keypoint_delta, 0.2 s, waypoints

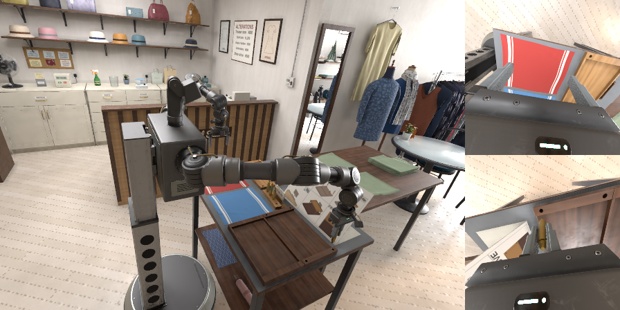R 523 736 764, 0 100 0, -90 0 -44, 15. L -36 642 1411, 0 100 0, 90 0 43, 110. Base. Camera 854, 4 45 89, 100 -8 0

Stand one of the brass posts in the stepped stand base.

R509499486487500494515501507 L500500500 B500500500
